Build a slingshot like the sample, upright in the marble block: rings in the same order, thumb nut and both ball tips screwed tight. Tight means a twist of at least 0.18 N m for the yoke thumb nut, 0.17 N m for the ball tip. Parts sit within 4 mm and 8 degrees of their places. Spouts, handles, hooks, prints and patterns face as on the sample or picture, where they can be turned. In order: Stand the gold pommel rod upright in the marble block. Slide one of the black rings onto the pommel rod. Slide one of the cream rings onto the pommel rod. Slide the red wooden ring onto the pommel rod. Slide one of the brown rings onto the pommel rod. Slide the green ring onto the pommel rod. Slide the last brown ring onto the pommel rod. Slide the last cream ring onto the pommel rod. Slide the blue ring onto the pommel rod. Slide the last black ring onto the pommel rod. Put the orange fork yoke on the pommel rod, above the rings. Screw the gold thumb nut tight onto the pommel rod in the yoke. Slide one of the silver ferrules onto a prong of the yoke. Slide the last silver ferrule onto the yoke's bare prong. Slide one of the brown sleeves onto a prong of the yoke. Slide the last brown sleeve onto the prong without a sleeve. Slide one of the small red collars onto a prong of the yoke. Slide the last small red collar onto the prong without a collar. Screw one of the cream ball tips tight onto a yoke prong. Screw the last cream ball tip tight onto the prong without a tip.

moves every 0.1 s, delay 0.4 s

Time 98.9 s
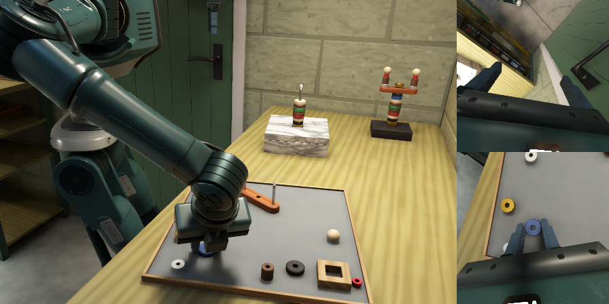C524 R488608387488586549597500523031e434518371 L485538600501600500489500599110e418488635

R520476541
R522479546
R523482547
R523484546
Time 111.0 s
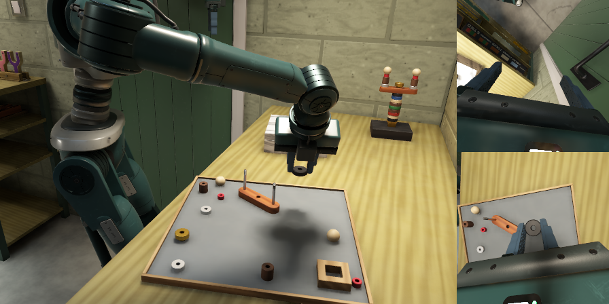C524 R534586424505587549599500488027e462518377 L485538600501600500489500599110e419488635

R509485552
R509485551e527490521
R509485551e528489524
R509484551e528490527
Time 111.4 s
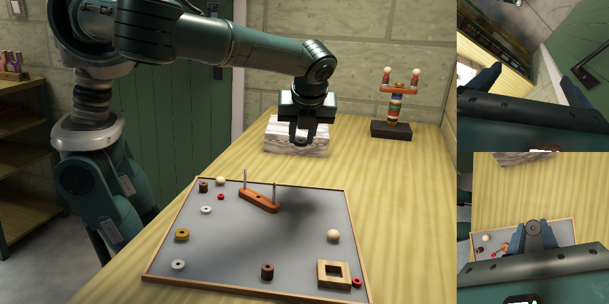C524 R538579446505587549599500488027e471516382 L485538600501600500489500599110e419488635

R509485550e527491529
R509485550e526491532
R509484551e525491535
R509485551e523491537
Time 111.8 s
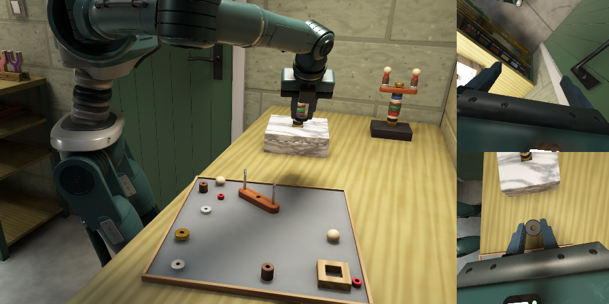C524 R543572469506587549599500488027e484512391 L486538600501600500489500599110e419488635

R508486550e521491539
R508488548
R507491540
R505496528
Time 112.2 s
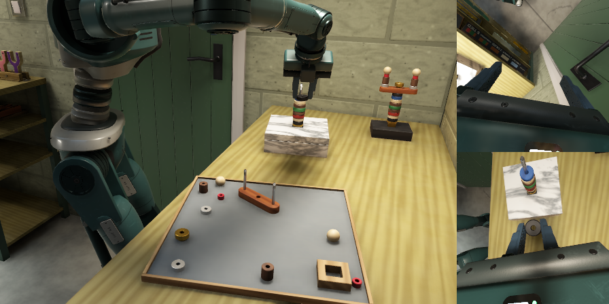C524 R547566491506587549599500488027e496508405 L485538600501600500489500599110e419488635

R503499516
R501500506
hold
hold
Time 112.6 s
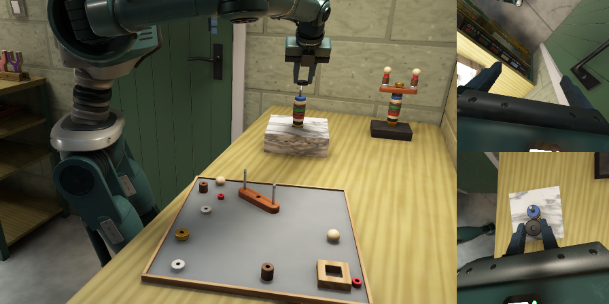C524 R551562510506587549599500488027e504505422 L485538600501600500489500599110e419488635

hold
hold
R500500499
hold
hold
